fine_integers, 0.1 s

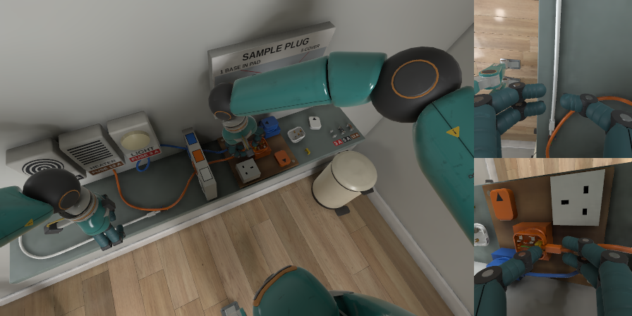R 522 -87 56, 3 -30 -95, -5 95 -30, 25, tips 0 -23 145, 12 20 146, -12 19 146. L 427 304 39, -1 0 -100, 100 8 -1, 15, tips 0 17 130, 12 -16 131, -12 -15 131. Base. Camera 212 94 633, 43 -21 -88, -35 -93 5
52164,-8697,5648,-827,30840,-4811,2506,0,-2256,14451,1152,1972,14643,-1151,1947,14626,42708,30390,3931,-21249,-23060,105,1534,0,1685,12966,1151,-1573,13058,-1151,-1544,13072,0,0,0

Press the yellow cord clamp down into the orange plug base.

52064,-8872,4060,-888,30990,-4550,2371,0,-2074,14583,1152,1959,14641,-1151,1958,14621,42954,30360,4026,-21253,-23060,92,1573,0,1697,12967,1151,-1604,13104,-1151,-1575,13118,8,2,0
